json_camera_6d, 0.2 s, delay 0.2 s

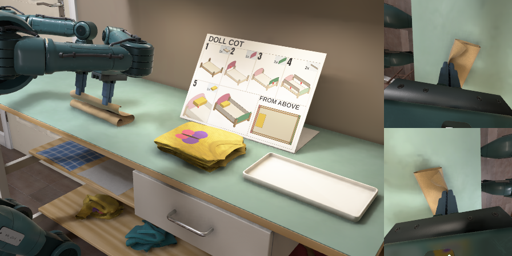R -278 -87 1377, -16 96 25, -62 9 -78, 2. L -388 -127 1462, -16 95 25, 62 -10 77, 2. Base. Camera 568, 1 -91 -41
{"right": {"position": [-0.278, -0.087, 1.377], "rotation": [0.769, 0.279, -0.575, -0.617, 0.095, -0.781], "gripper": 0.002}, "left": {"position": [-0.388, -0.127, 1.462], "rotation": [-0.764, -0.283, 0.580, 0.625, -0.100, 0.774], "gripper": 0.002}, "base": [0.000, 0.000, 0.000]}

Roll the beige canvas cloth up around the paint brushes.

{"right": {"position": [-0.316, -0.036, 1.351], "rotation": [0.769, 0.273, -0.578, -0.586, -0.059, -0.808], "gripper": 0.000}, "left": {"position": [-0.426, -0.074, 1.436], "rotation": [-0.763, -0.285, 0.580, 0.592, 0.052, 0.805], "gripper": 0.000}, "base": [0.000, 0.000, 0.000]}
